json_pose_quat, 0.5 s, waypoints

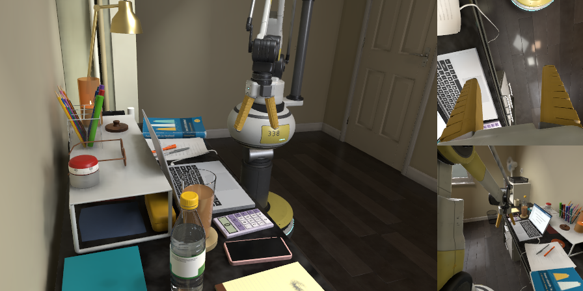R 478 -270 223, -1 0 -100, 0 100 0, 111. Camera 1458 -774 590, -87 33 -37, 33 94 5
{"arm": {"position": [0.478, -0.270, 0.223], "rotation": [0.004, -0.001, -1.000, 0.002], "gripper": 0.111}}

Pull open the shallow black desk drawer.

{"arm": {"position": [0.634, -0.245, 0.116], "rotation": [0.000, 0.000, -1.000, 0.000]}}
